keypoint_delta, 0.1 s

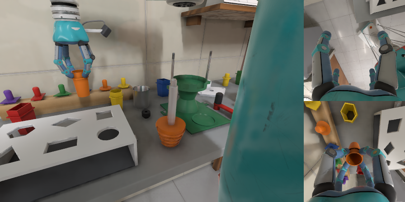R -208 95 394, -1 100 0, -51 0 -86, 35, tips 0 -24 123, 24 0 123, 0 24 123, -24 0 123. L -342 -88 -31, 0 100 0, 56 0 83, 126, tips 0 73 123, 73 0 123, 0 -73 123, -73 0 123. Base. Head -56 25. Camera 241, 0 43 90, 100 0 0

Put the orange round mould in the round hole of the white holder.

R500487501493499486508499512t500508497i486500495m500487495r513500495 L500500500 B500500500
